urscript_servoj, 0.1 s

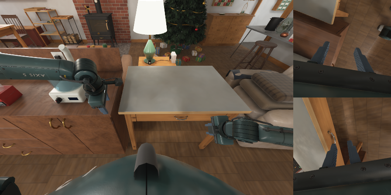R joints 84 79 -121 132 30 -53 -14, 379 -311 827, 50 -1 -87, -87 -2 -50, 26. L joints 110 46 -118 118 -96 69 -12, 439 188 941, 21 2 -98, -97 -10 -21, 62. Torso joints 390. Base. Head 0 45. Camera 110 0 1320, 71 0 -71, 0 -100 0
servoj([1.4592, 1.3745, -2.1063, 2.2977, 0.5214, -0.9319, -0.2417]) # right
rq_move(194) # right
servoj([1.9232, 0.8023, -2.0578, 2.0581, -1.6740, 1.2082, -0.2139]) # left
rq_move(112) # left
set_torso([0.390])
set_base([0.000, 0.000, 0.0000])
set_head([-0.0007, 0.7864])

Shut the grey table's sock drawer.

servoj([1.4678, 1.3914, -2.1030, 2.3089, 0.5401, -0.9371, -0.2631]) # right
